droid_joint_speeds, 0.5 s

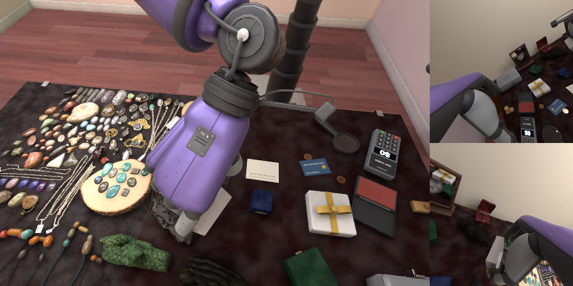R joints 104 42 -110 92 58 -77 92, 911 -430 144, 0 -4 -100, 82 -58 2, 63, tips 27 21 217, 27 142 219, 11 79 110, -17 75 98, -38 73 89. L joints 90 30 -71 115 56 -100 76, 728 110 300, 0 0 -100, -100 0 0, 168, tips 26 19 216, 37 -182 218, 7 -183 219, -22 -184 213, -49 -181 180. Torso joints 417. Camera 1070 -405 618, -57 0 -82, -1 100 0

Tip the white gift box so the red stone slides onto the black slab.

[-0.13, 0.06, 0.09, -0.21, 0.00, 0.24, 0.07, 0.71, 0.000, 0.000, 0.000, 0.000, 0.000, 0.000, 0.000, 0.000, 0.000, 0.000, 0.000, 0.000, 0.000, 0.000, 0.000, 0.00, 0.00, 0.00, 0.00, 0.00, 0.00, 0.00, 0.00, 0.000, 0.000, 0.000, 0.000, 0.000, 0.000, 0.000, 0.000, 0.000, 0.000, 0.000, 0.000, 0.000, 0.000, 0.000, -0.001]
